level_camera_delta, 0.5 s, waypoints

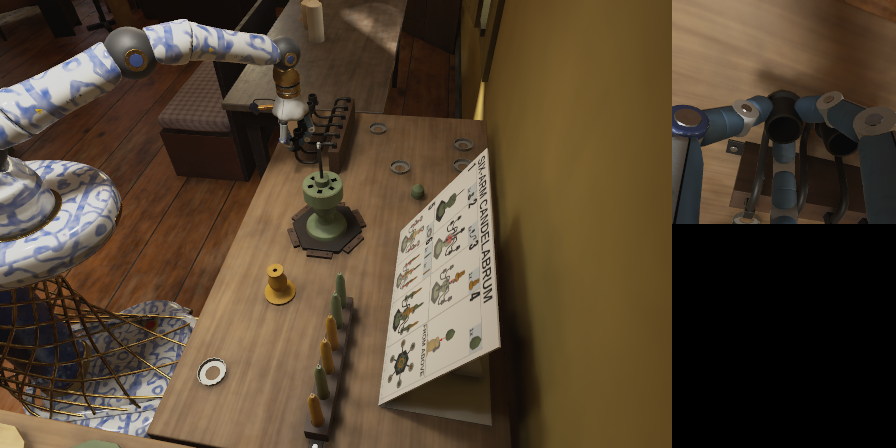R -152 709 985, -4 100 2, 38 0 92, 20, tips 0 -18 145, 15 9 145, -16 9 145. Base. Camera 1551, -4 72 69, 100 5 0

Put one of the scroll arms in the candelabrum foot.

R499487500498500490485t500520488i475485482m527485481
